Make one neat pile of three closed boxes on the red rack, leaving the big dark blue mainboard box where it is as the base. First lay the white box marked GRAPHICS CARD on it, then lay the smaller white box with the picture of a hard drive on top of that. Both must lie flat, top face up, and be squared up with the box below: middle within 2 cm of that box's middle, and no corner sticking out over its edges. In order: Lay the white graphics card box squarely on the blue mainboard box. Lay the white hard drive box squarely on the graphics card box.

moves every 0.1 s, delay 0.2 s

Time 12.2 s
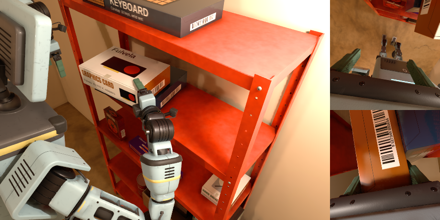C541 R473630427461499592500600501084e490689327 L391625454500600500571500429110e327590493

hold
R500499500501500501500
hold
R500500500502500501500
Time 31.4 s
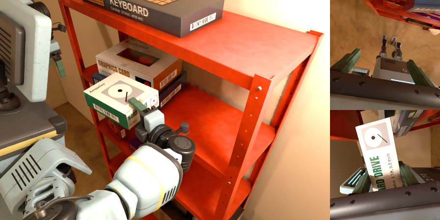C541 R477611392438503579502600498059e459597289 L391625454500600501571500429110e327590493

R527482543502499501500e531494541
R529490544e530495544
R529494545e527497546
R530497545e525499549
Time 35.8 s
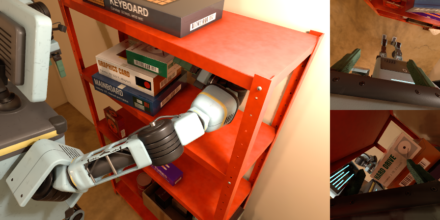C541 R512609438421494561552546572098e496615354 L391625454500600501571500429110e327590493

R498506500521495471500
R499504500515496480500
R498502500509497489500
R499501500504499495500
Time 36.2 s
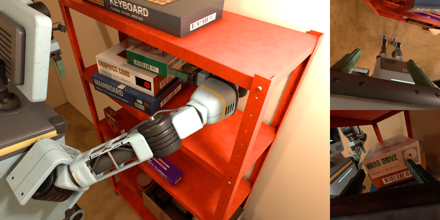C541 R511612438418508557557505582098e495616360 L391625454500600500571500429110e327590493

hold
hold
hold
hold
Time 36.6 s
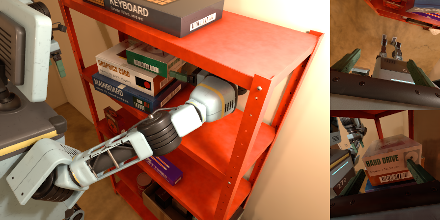C541 R511612438418509556557500583098e495615360 L391625454500600500571500429110e327590493

hold
R500499500
hold
hold
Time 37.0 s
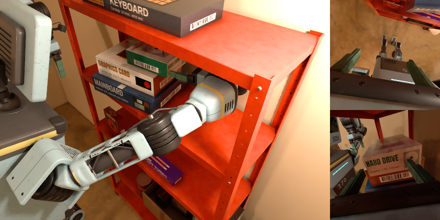C541 R511612438418509556557500582098e495615360 L391625454500600500571500429110e327590493

hold
R495500504500500500484
R489500508
R484500511
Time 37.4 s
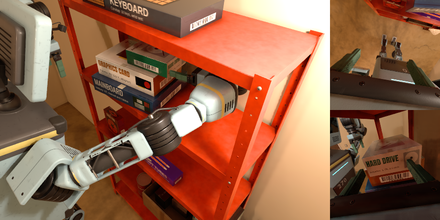C541 R510612439418509556557500583091e495615360 L391625454500600500571500429110e327590493

R481500513500500501500
R479501515
R479501516500500500500
R479502516
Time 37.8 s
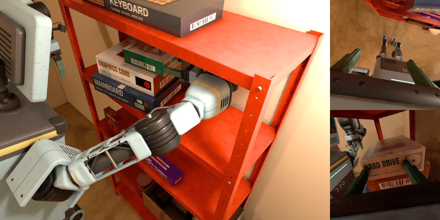C541 R502612445418508557557500582082e494612358 L391625454500600500571500429110e327590493

R479502516
R479501515e499498500
R479501515500499501500e499499502
R482501513
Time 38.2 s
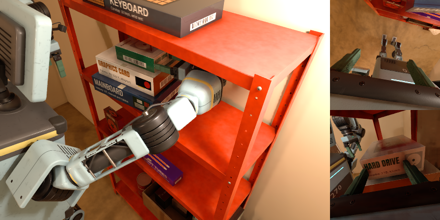C541 R494612451418508557557500582082e493609357 L391625454500600500571500429110e327590493

R485500510
R491500506
hold
hold
